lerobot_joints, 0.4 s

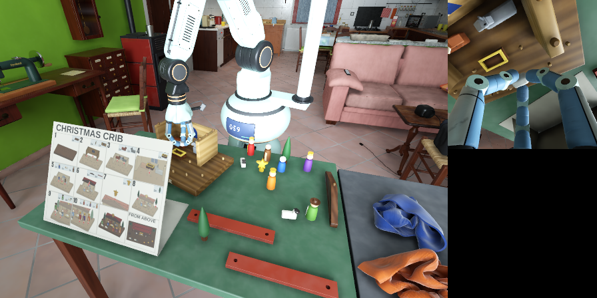R joints 13 25 126 6 24 -50, 373 -81 133, 1 3 -100, 85 52 2, 15, tips 0 -14 146, 12 7 145, -15 9 146. Torso joints 311. Base. Camera 899 433 559, -71 -45 -54, -54 84 0
{"j1.pos": 12.8, "j2.pos": 25.1, "j3.pos": 126.4, "j4.pos": 6.4, "j5.pos": 23.7, "j6.pos": -50.2, "grip.pos": 10, "thumb_x.pos": 0.0, "thumb_y.pos": -14.4, "thumb_z.pos": 146.1, "index_x.pos": 12.4, "index_y.pos": 6.9, "index_z.pos": 144.8, "middle_x.pos": -14.8, "middle_y.pos": 8.9, "middle_z.pos": 145.8, "t1.pos": 311.5, "forward.pos": 0.0, "left.pos": 0.0, "turn_left.pos": 0.0}

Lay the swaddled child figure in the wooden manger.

{"j1.pos": 19.4, "j2.pos": 31.4, "j3.pos": 128.7, "j4.pos": 9.6, "j5.pos": 15.4, "j6.pos": -56.9, "grip.pos": 0, "thumb_x.pos": 0.0, "thumb_y.pos": -8.9, "thumb_z.pos": 143.8, "index_x.pos": 9.1, "index_y.pos": 4.4, "index_z.pos": 143.4, "middle_x.pos": -8.9, "middle_y.pos": 3.0, "middle_z.pos": 142.2, "t1.pos": 311.5, "forward.pos": -0.2, "left.pos": 0.1, "turn_left.pos": 0.0}
